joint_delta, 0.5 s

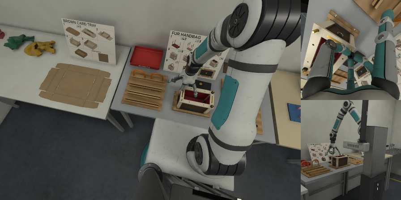R joints -12 33 123 0 24 31, 479 91 153, 0 0 -100, 95 -31 0, 13, tips 0 -14 133, 100 -33 140, 9 12 132, -9 12 132, -94 -31 142. Torso joints 874. Base. Camera 0 202 937, 38 9 -92, 24 -97 0

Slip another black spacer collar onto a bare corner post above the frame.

R500518496500485499487t500503497i502499499m498499498r502497498l501501501
